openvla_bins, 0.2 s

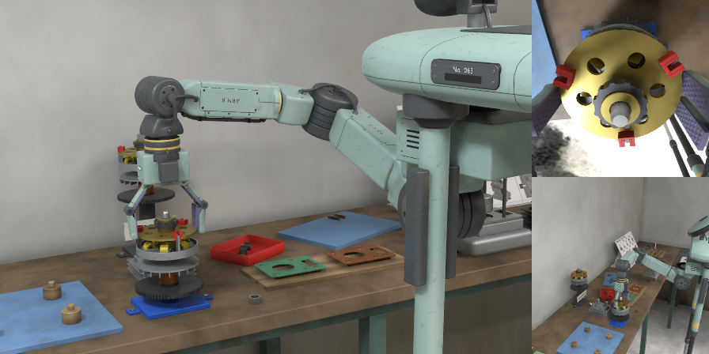R -179 98 1600, 2 98 21, 93 -10 34, 107. Base. Camera 1377, -3 -98 -21

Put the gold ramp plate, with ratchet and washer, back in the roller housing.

128 131 129 128 128 128 208 128 128 128
